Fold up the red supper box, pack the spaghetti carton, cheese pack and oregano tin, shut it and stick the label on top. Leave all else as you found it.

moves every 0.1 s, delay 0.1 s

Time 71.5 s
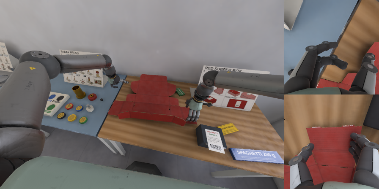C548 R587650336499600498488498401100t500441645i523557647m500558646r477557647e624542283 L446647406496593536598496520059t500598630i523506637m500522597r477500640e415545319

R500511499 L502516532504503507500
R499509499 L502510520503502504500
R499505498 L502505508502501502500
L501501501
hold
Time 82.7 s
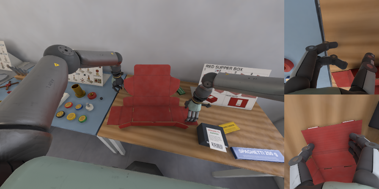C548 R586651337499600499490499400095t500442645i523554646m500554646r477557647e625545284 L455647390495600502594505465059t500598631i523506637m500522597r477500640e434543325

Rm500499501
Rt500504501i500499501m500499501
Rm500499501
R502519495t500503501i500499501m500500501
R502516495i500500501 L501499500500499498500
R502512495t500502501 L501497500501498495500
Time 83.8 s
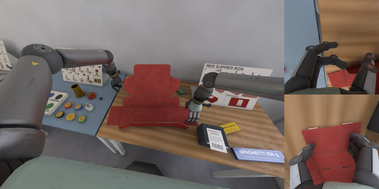C548 R587650335500600498495498400096t500442645i523556648m500556648r477554648e625544282 L456643388515599506595488471059t500599630i523506637m500522597r477500640e417541319

R501512498r500503499 L509497495503494482500
R500516498499499500500t500501500r500503499 L511501497503495482500
R500519497r500503500 L512503498503495482500
R500520497r500503500 L512502497503494483500
Rr500503500 L512500495503495483500
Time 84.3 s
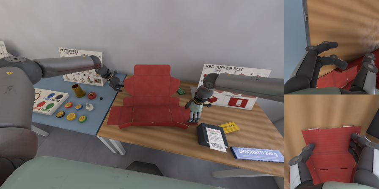C548 R588651336500600500500500400097t500443645i523558646m500558646r477556646e626545283 L462641388545588515588458479059t500599630i523506637m500522597r477500640e400548313

Rt500499501r500503501 L510495488501498487500
Rm500498501r500503501 L507490480500500492500
Rt500498501i500498501r500503501 L505485472499502498500
Rr500503501 L505483465497504502500t500498501
Rt500497501i500497501m500497501 L509485463496506507500t500497503
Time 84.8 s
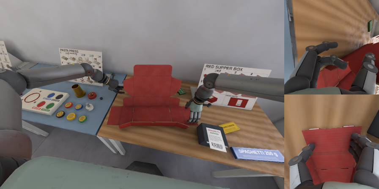C548 R588651336500600500500500400098t500444645i523559646m500559646r477556646e626545283 L466636379560578519580442481059t500599630i523506637m500522597r477500640e388552304

L513490464496507512500t500496504
Rt500496500i500497501m500497501r500504501 L517494467496507515500t500494505
L518498472496508517500t500493505
Rt500496500i500497501m500497501r500505501 L519502480497508518500t500498501
Rt500495501 L520505488498509518500t500507494
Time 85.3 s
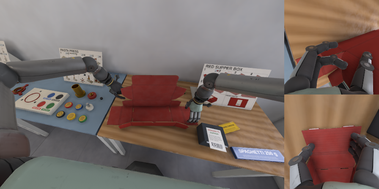C548 R588651336500600499500499400097t500443645i523558647m500558647r477556647e626545284 L472631360544590507588459475053t500593635i523506637m500522597r477500640e391543306

Rm500496501 L521508493499509517500t500514488
R500520496t500495500i500496500r500506500 L522509496500509517500t500516486
Rt500494500m500496500 L524509499501510516500e555487523
L526508503502511515500t500504496
R500520496498499499500r500507500 L528508506503512514500t500497503
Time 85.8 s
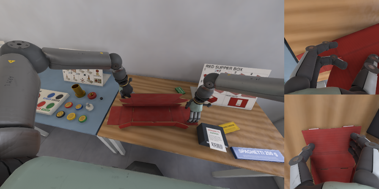C548 R588651336500600499500499400097t500443645i523557647m500558647r477556647e626545283 L483636356514599501590487459066t500606624i523506637m500522597r477500640e415536319

Rt500493499 L531508508503514513500t500491509
L533506509503515511500t500485513
Ri500499501r500508500 L533503508503516509500t500482514
Rt500492500 L534501508503517507500t500482513
L535500509503518506500t500489507
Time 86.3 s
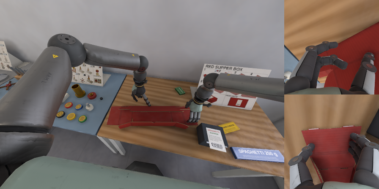C548 R588651336500600499500499400096t500443645i523556646m500556647r477556647e626545283 L498639360494600505577508437056t500595633i523506637m500522597r477500640e446534325

Rm500499501 L534500509503518505500t500499501
Rt500491499r500509500 L536500509503518505500t500510493
Ri500500501r500509499 L536500509503518505500t500519485
Rt500490498 L535500508503518505500t500517486
Ri500501500m500501500r500510499 L532500507503517505500t500516485
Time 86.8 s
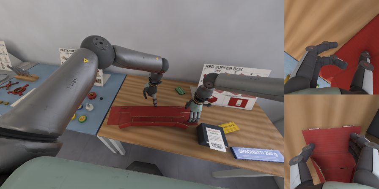C548 R588651336500600499500499400095t500443645i523556647m500556647r477556647e625545283 L517638365487598513550518415053t500593635i523506637m500522597r477500640e471535321

Ri500501500m500501500r500500499 L530501505504515504500
Rt500492499r500495500 L521503501506510503500
Ri500502500m500502500r500494500 L510504496508505502500t500501499
Rm500502501 L504506493509502501500t500493507
Rt500493500m500503501 L502508492508500501500t500486512
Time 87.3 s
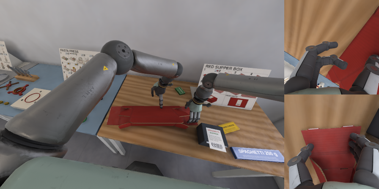C548 R588652336501600499500499400097t500440644i523556646m500555646r477560646e625545284 L529637367484596524528528408067t500606623i523506637m500522597r477500640e484536316

Rr500497501 L502510493507500501500t500485513
Ri500503501 Lt500483514
Rt500494500m500504501
Ri500504501m500505501 Lt500484512
Rt500495500i500504500r500497501 Lt500484511
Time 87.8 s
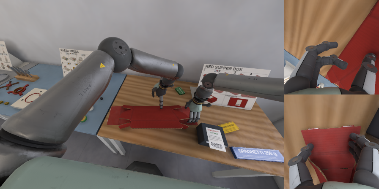C548 R588652336501600499500499400097t500440645i523555647m500555647r477558646e625545285 L530637366485595527528530409060t500599630i523506637m500522597r477500640e483534317

Ri500504500m500505501 Lt500488509
Ri500505500m500506501 Lt500491507
Rm500506500 Lt500492506
Rt500495500i500504499m500507500r500497500 Lt500494505
Ri500499499 Lt500497503
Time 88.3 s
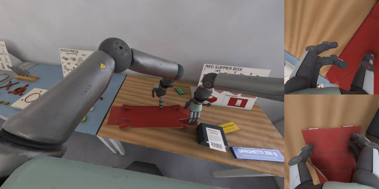C548 R588651336500600499500499400097t500440645i523559647m500555647r477558647e625545285 L530637365485595527528530409059t500598631i523506637m500522597r477500640e483534317

Rt500502500i500499500m500502500r500498500 Lt500501500
Rt500507501i500498501m500499501r500497501 Lt500503498
Rt500506501m500499501r500498501 Lt500504496
Rt500505501m500499501 Lt500504496
Rt500504501
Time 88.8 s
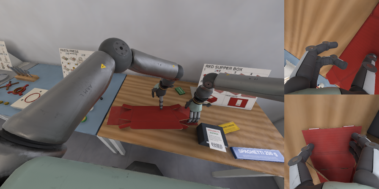C548 R588651336500600499500499400098t500442645i523560647m500557646r477559646e625545284 L530638366484595529527532409063t500602627i523506637m500522597r477500640e483535316

Ri500498500 Lt500499501
Lt500494506
Rt500503501 Lt500488511
Lt500484513
Lt500481514
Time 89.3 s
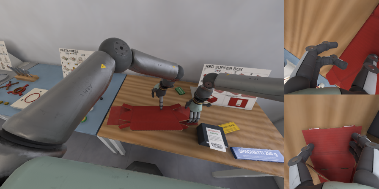C548 R588651336500600499500499400098t500441645i523560646m500557646r477559646e625545284 L530638365484594529527532409063t500602627i523506637m500522597r477500640e483534316

Rt500503501r500498501 L499507501t500481514
Rt500502501i500500501m500500501 Lt500485511
Lt500489508
Rr500498500 Lt500502499
Rt500503501i500499500m500499500 L499505499t500512490
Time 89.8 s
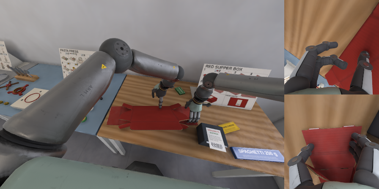C548 R587651336500600499500499400098t500441644i523560647m500557646r477559646e625545284 L530638365484594530528533410049t500588638i523506637m500522597r477500640e484535316

Rt500504501i500498500 L499507497504500501500t500516486
L500509494505500501500t500516486
Rt500503501m500499501 L501511490505500501500t500516485
Rt500502501i500498501 L502514488506500501500t500513488
Rt500501501 L502516489507500502500t500511489
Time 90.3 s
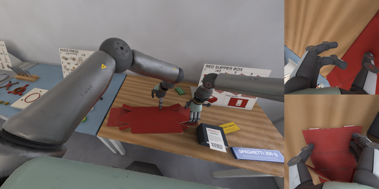C548 R588652336500600500502499400098t500442644i523560646m500558646r477559646e625545284 L529639365483593534528537412058t500598631i523506637m500522597r477500640e484534316

Ri500499501 L503517489507500502500t500505495
Rt500500501m500499501 L503519488507501502500t500500501e508513499
Lt500495505e508514499
L502520490507500503500t500490508
Rm500498501 Lt500490507
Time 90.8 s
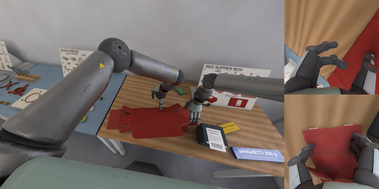C548 R588652336501600499502499400098t500442644i523560646m500558646r477559646e625545284 L530639364484592536528539412058t500597632i523506637m500522597r477500640e483535317

Rt500501501 Lt500495503
Lt500503498
Ri500499500 Lt500508493
Lt500510491
L501519495t500510491
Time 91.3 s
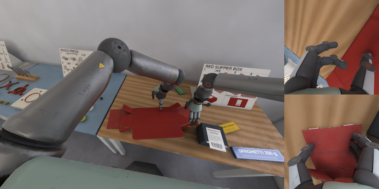C548 R588651336501600499503499400098t500442644i523560646m500558646r477559646e625545285 L530639363484592535528538412055t500595634i523506637m500522597r477500640e483535317

Lt500509492
Lt500505496
Lt500501500
Rt500500501m500499501 Lt500497503
Lt500495504
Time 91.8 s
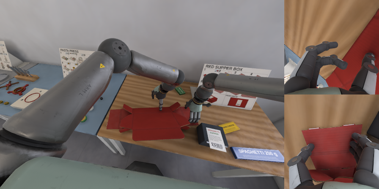C548 R588651336500600499502499400098t500442644i523560646m500558646r477559646e626545284 L530639364484592536528539412059t500598631i523506637m500522597r477500640e483535317

hold
Rr500498501 Lt500501500
Lt500505496
Lt500509492
Lt500512488
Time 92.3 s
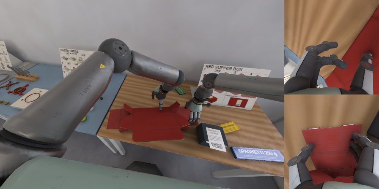C548 R588651336500600499502499400098t500442644i523560646m500558646r477559646e625545284 L530640363484592536527539412057t500596633i523506637m500522597r477500640e483535317

Lt500511489
Lt500511489
hold
Lt500508492
Lt500503497
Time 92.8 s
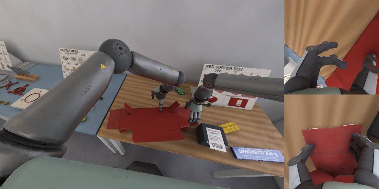C548 R588651336500600499502499400098t500442644i523560646m500558646r477559646e626545284 L529640364483591538527541413061t500601628i523506637m500522597r477500640e483535317

Lt500499501
Lt500496504
Lt500493506
Lt500492507
hold
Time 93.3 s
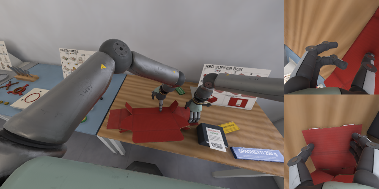C548 R588651336500600499502499400098t500442644i523560646m500558646r477559646e625545284 L530640363483591537527541413058t500597632i523506637m500522597r477500640e484535317

Lt500497502
Lt500501499
Lt500507494
Lt500509492
Lt500508492
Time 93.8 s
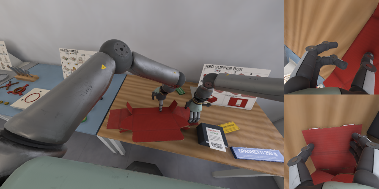C548 R588651336500600499502499400098t500442644i523560646m500558646r477559646e625545284 L530641363483591538527541413058t500597632i523506637m500522597r477500640e484536317

Lt500506494
Lt500504496
Lt500501499
Lt500496504
Lt500491507
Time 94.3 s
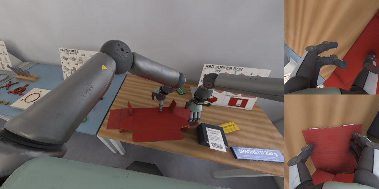C548 R588651336500600499502499400098t500442644i523560646m500558646r477559646e625545284 L530641363483591539527542413061t500600629i523506637m500522597r477500640e484536316

Lt500487510
Lt500486510
hold
Lt500491507
Lt500496503
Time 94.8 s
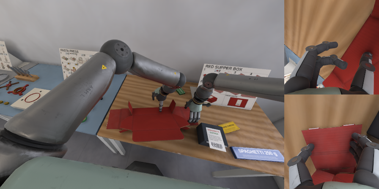C548 R587651337500600499502499400098t500442644i523560646m500558646r477559646e625545284 L530641362483591537526541413055t500594634i523506637m500522597r477500640e484536317

Lt500501500
L499509502505498501500t500506495
L499507502502498501500t500512489
L498504503497497500500t500512488
L498499504493497500500t500510490
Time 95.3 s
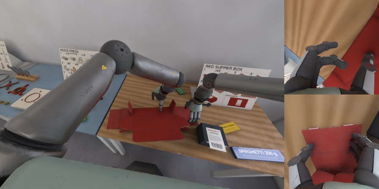C548 R587651336500600499502499400098t500442644i523560646m500558646r477559646e625545284 L530641363483592536527540412059t500598631i523506637m500522597r477500640e484536317

Rt500501501r500497501 L494494505491495499500
Rm500498501 L489493504490492497500t500503497
L481496501492489496500t500495505
L473500496495486495500t500486513
L468502493497483495500t500484514
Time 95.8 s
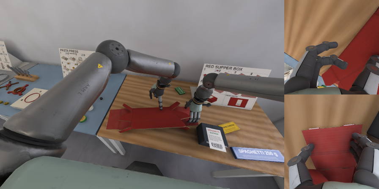C548 R587651336500600499502499400098t500442644i523560646m500558646r477559646e625545284 L524639363484597518539523411067t500607623i523506637m500522597r477500640e478536319

L466502492498482495500t500483513
L467503491498482495500t500490507
L467503491498482496500t500499501
L467503491498483496500t500508494
L466503491498483495500t500513489
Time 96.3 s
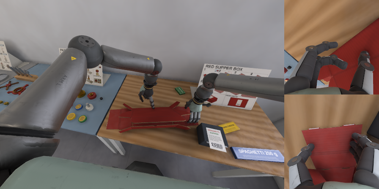C548 R587651336500600499502499400098t500442644i523560646m500558646r477559646e625545284 L507640358489599509568514429050t500589638i523506637m500522597r477500640e456536324

L466504493498483495500t500515486
L468504496498485496500t500513488
L468504500497489497500t500509491
L465504503497492496500t500500501
L462504507497494496500t500491508
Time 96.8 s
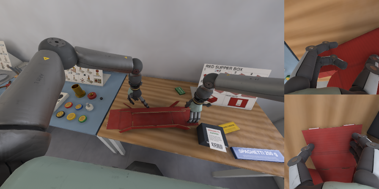C548 R588651336500600499502499400098t500442644i523560646m500558646r477559646e626545283 L488641355496600503587505451067t500607623i523506637m500522597r477500640e433537324

L460504511498495496500t500491509
L460504517498496497500t500493506
L460506524499495500500
L462507525501493502500
L466507520501492503500t500501500
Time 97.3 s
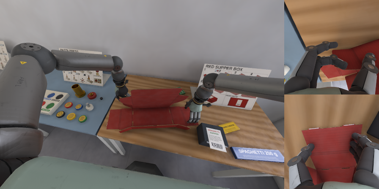C548 R588651336500600499502499400098t500442644i523560646m500558646r477559646e626545284 L466643362501600499592499460059t500598630i523506637m500522597r477501640e416540320

L471506509501490503500
L477506499501488504500
L483505495501490504500t500499500
L490503496501494502500
L496502498501497501500
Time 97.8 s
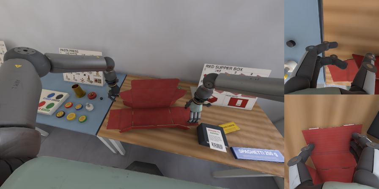C548 R588651336500600499502499400098t500442644i523560646m500558646r477559646e626545283 L451647366496600501597504478059t500599630i523506637m500522597r477501640e410542318

L500501499500499501500t500501500
Lt500500501
Lt500501500
Lt500499501
R503519496 L503500502 B499500501
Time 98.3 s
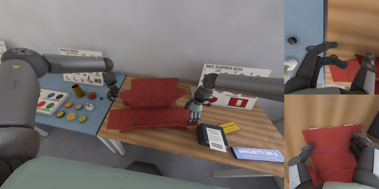C548 R588651336500600499502499400098t500442644i523560646m500558646r477559646e626545283 L449647365495600501598505481059t500598631i523506637m500522597r477501640e409542317

R505519496498503500500 L506500505500501500500 B498499504
R507519495498504500500 L509500508500502500500 B496498508
R510519495498505499500 L512499510500502500500t500501499 B495497511
R512519494498505499500 L515499512500503500500 B493497514
R514519494498506500500e502506499 L518500515500504500500 B492496517
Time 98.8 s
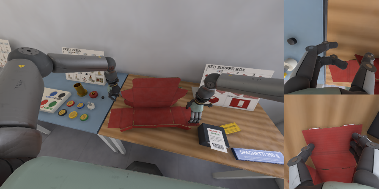C548 R590651336500600499500499400098t500442644i523560646m500558646r477559646e627545282 L452647368495600501598505479058t500598631i523506637m500522597r477501640e413542319

R515519494498506500500 L520500516500504500500 B491496519
R516519493498506500500 L521500517500504501500 B490495520
R517519493498507500500 L522501517500504501500 B490495521
R517519492498507500500 L522500516501504500500 B490495522
R516519492498506499500 L522500516501504500500 B490495521
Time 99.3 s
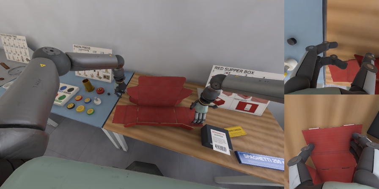C548 R597652334500600500493499400098t500442644i523561646m500558646r477559646e630545279 L463647377494600501596506471059t500599630i523506637m500522597r477501640e427544324

R515519493498506500500 L520500515500504500500 B491496519
R514519493498506500500 L520500514500504500500 B492496518
R512519493498505500500 L517500511500503500500 B492496516
R510519494498505500500 L514501509500502500500 B493497513
R508519494 L511500507 B496498509
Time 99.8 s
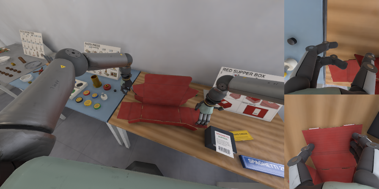C548 R604652333500600500485500401098t500442644i523561646m500558646r477560646e633545274 L473647385495600502593505464059t500599630i523506637m500522597r477501640e441546326

R505519494 L507500505500501500500 B498499506
hold
R501519496498502500500
hold
hold
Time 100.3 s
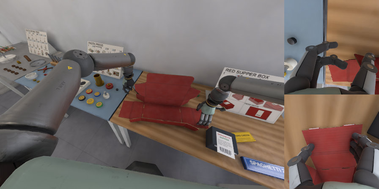C548 R606652332500600500483500401098t500442644i523561646m500558646r477560646e634545273 L476647387495600502593505463059t500599630i523506637m500522597r477501640e445547326

R501503500500500500500
R501505500500499500500
R500511501499499500500 L498499495500497500500
R500515498498499500500t500502501i500498501m500496501r500496501 L495499489500494500500
R500518498498498500500t500503501i500497501r500495501 L492501481500490500500
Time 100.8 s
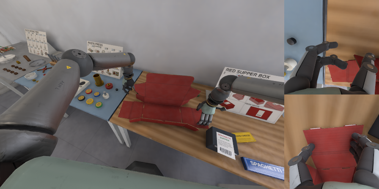C548 R606651332500600500485500401098t500443645i523560646m500559646r477560646e634545272 L475647385495600502593505465059t500599630i523506637m500522597r477501640e443546325

R500520498m500495501 L489503474500486500500
L488503466500483500500
L490504460499482500500
L495504457499482500500t500499501
L500504456499482500500t500498502
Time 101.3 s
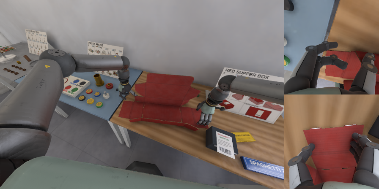C548 R606652333500600500485500401098t500444644i523561646m500560646r477560646e634546274 L470648370495600501599505491059t500599630i523506637m500522597r477501640e426546324

L508504458500483501500t500497503e487498496
L515504461499484502500t500497503e501494500
L522504465499485502500e510497503
L527504470499485502500t500501498e518498505
L532502477498485502500t500505495e528495507
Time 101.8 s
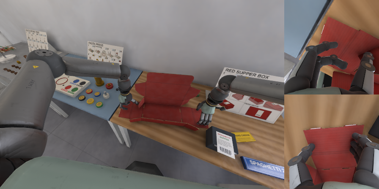C548 R606652333500600500485500401098t500444644i523561646m500560646r477560646e634545274 L475650348493600499597507523056t500595633i523506637m500522597r477501640e421545323

L535501483498486502500t500509492
L536500490499486502500e536499506
L535500497499487501500t500503498e536495504
R500520497i500496501 L532498505500488500500t500495504e531498503
L528498509500490500500t500490508e525503502
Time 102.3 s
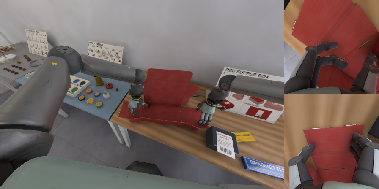C548 R606651333500600500485500401098t500444644i523561646m500560646r477560646e634545274 L492650339491599495587510549062t500602628i523506637m500522597r477501640e438543326

Rt500503501 L520500510500492500500t500488509e519503501
L514501509500494500500t500491507
L505500505500498500500
L495501498500503500500t500500501
L481501493500508500500t500506495
